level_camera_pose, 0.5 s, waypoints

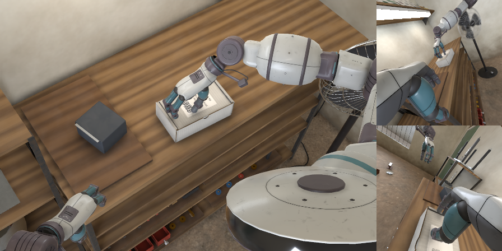R 52 1196 836, -16 99 -7, -90 -17 -40, 49, tips 23 23 153, 30 93 155, 6 93 154. L -199 1156 448, 9 97 25, -37 26 -89, 76, tips 21 -10 153, 30 -106 155, 6 -106 155. Base. Camera 2158, 4 84 54, 100 -5 0
R513799459484599493410483460049t500500500i500500500m500500500 L450789362509597525463526411076t500500500i500500500m500500500 B500500500

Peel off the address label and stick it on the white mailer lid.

R504800465484598493410483460050t499500500i500499500 L450789362509597525463526411075i500501500
